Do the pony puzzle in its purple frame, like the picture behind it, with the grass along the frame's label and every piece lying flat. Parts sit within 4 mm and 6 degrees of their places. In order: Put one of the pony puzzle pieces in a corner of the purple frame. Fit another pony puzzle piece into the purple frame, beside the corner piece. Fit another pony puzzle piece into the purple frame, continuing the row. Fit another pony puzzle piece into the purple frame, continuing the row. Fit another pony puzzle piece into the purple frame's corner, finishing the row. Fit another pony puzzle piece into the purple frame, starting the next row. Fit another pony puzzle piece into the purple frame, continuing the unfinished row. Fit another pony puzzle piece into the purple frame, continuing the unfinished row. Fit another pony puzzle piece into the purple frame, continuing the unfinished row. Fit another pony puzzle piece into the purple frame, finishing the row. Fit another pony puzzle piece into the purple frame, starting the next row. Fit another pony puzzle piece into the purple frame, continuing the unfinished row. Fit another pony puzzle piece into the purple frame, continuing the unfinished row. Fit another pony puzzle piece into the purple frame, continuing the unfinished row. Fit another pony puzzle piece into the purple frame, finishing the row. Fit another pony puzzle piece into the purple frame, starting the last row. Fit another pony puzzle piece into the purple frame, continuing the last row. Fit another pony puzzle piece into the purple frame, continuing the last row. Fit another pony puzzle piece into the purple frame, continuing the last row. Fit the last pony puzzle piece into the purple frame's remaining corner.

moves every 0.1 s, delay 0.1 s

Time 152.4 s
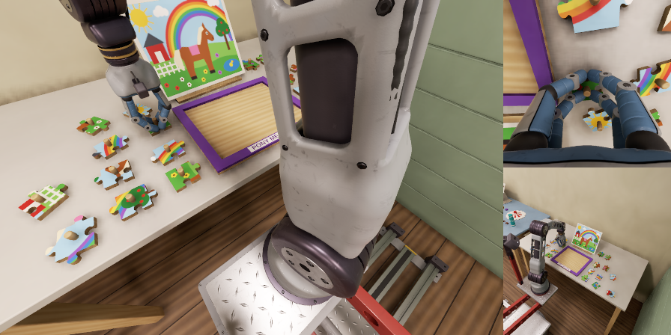C552 R439576349500600500419500441000t518494647i518508647m482509647r482490647e504470296

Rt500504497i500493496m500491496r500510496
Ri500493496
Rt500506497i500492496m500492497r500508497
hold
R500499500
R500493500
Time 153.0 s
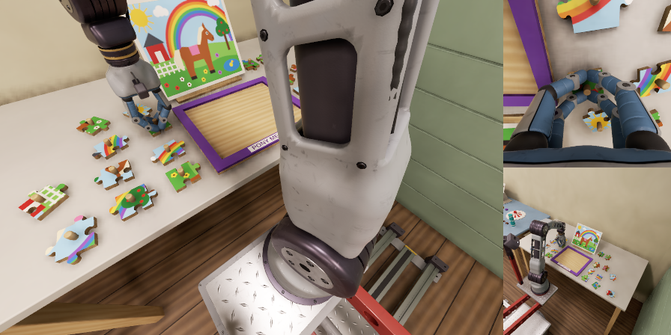C552 R439577349500600500419500441000t518494646i518506646m482506646r482494646e504470296

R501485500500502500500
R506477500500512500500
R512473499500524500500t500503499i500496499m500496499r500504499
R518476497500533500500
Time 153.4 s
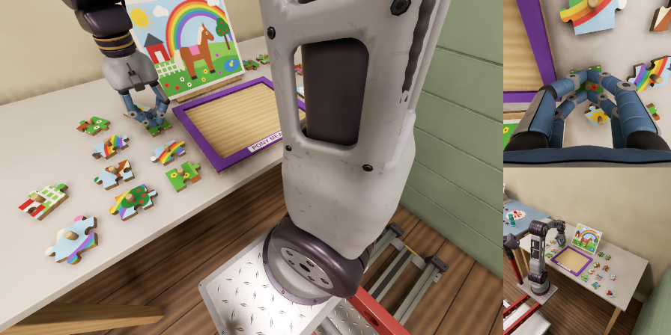C552 R440571349500600500416500446000t518494646i518506646m482506646r482494646e507469294

R522484495500538500500t500502499m500497499r500503499
R525491493500540500500i500496498
R525494493500540500500
R524497493500539500500
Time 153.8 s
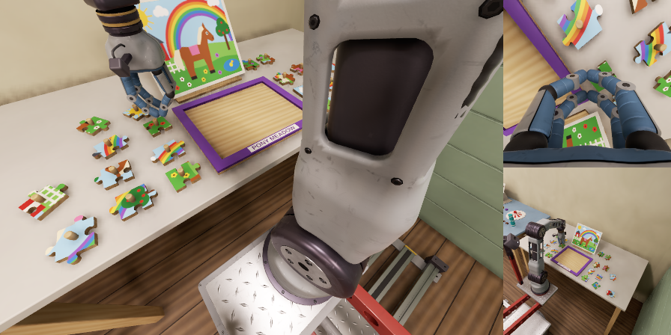C552 R449564347500600500400500495000t518494646i518507646m482506646r482493646e515466288

R524498492499539500500
R523499491499540500500
R522500491500540499500
R521500490500540499500
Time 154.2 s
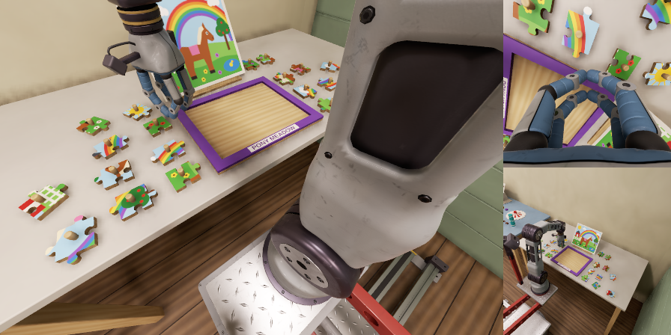C552 R459563344499600500413499550000t518494646i518506646m482506646r482493646e522465282

R521500490500540500500
R520500489500540500500
R519500489500539500500
R518500488500539500500
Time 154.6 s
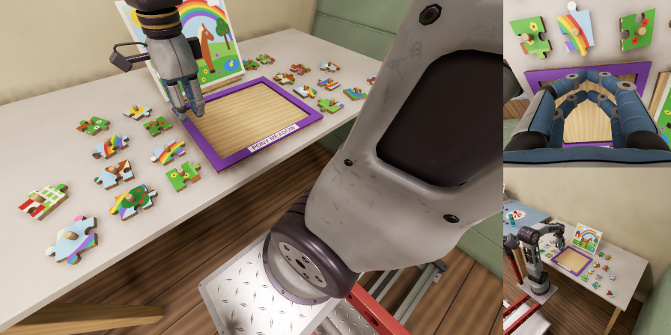C552 R467563339500600500454500589000t518494646i518506646m482506646r482493646e529465276

R518500488500540500500i500497499
R518500488500540500500
R518500487499540500500
R518500487499540500500
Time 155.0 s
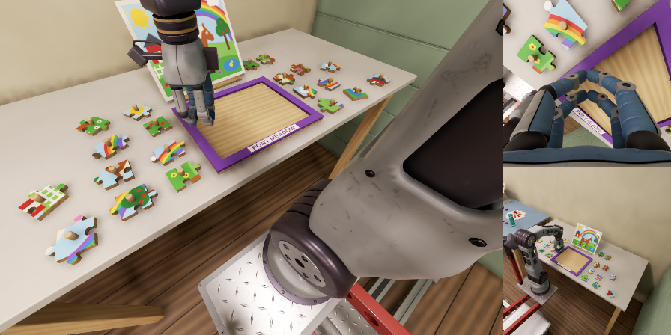C552 R475563334500600500509500600000t518494646i518507646m482506646r482493646e535465269

R518501487500540499500
R520502487500540499500
R521504486500537500500
R520509488500528500500
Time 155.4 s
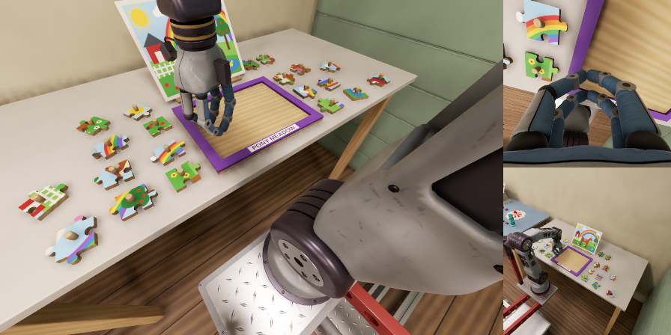C552 R483563329500600500561500579000t518494646i518507646m482506646r482493646e541466263

R515514492500517500500
R509515496
R503513499
R500508500
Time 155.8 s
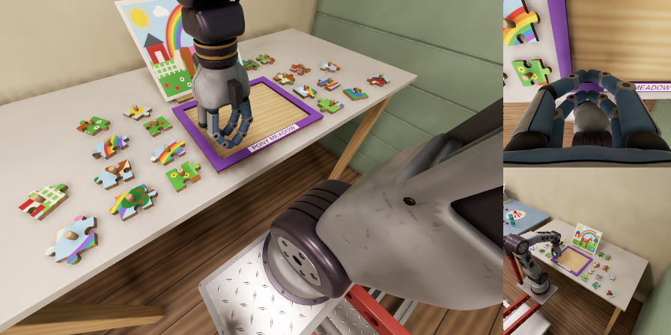C552 R489568325500600500581500558000t518494646i518507646m482506646r482493646e543467258

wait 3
Rm500497498
hold
hold
R500491500t500501499i500498499m500498499r500502499
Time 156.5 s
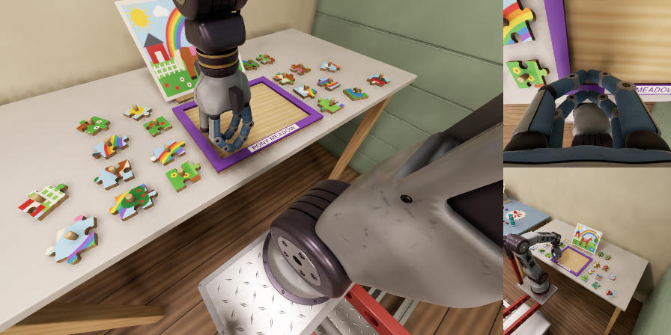C552 R489570325500600500581500559000t518494646i518507646m482506646r482493646e543467259

R498483501t500495500i500504500m500504500r500496500
R484484507t500489500i500510500m500510500r500490500
R468491515500499500500t500488501i500512501m500511501r500489501
R455496521500497500500
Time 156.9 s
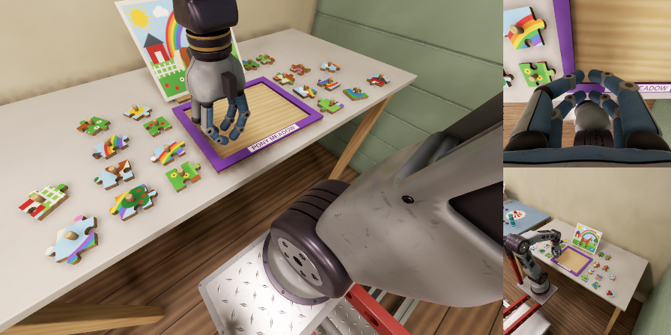C552 R485565327500600500581500559009t518487646i518512646m482512646r482488646e543467259

R450498523500495500500t500497500r500495500
R448500524500495500500r500498500
R448501524500495500500t500501500i500500499
R451501522500495501500i500499500
